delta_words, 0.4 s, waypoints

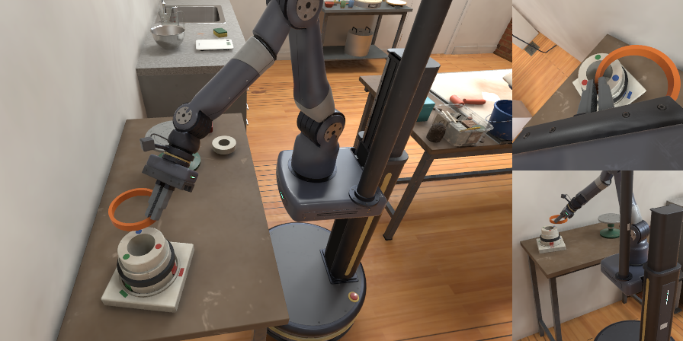R -214 516 444, -36 66 -67, -88 1 48, 6. Base. Camera 700, 2 65 76, 100 -3 0

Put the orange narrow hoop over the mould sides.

R right 24 down 6 near 54 ccw 10 tipright 1 close 6 B500500500
